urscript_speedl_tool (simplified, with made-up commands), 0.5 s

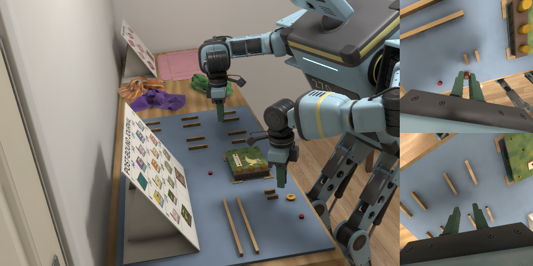R 16 659 1460, 0 100 0, -10 0 -99, 29. L 169 693 1051, 0 100 -1, 39 1 92, 13. Base. Camera 763, -4 44 90, 100 9 0

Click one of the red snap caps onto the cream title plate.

right: speedl(in_tool([0.000, 0.000, 0.000, 0.00, 0.00, 0.00]), a=5)
right: rq_move(187)
left: speedl(in_tool([0.168, 0.116, -0.006, 0.00, 0.01, -0.45]), a=5)
left: rq_move(238)
set_base([0.000, 0.000, 0.000])
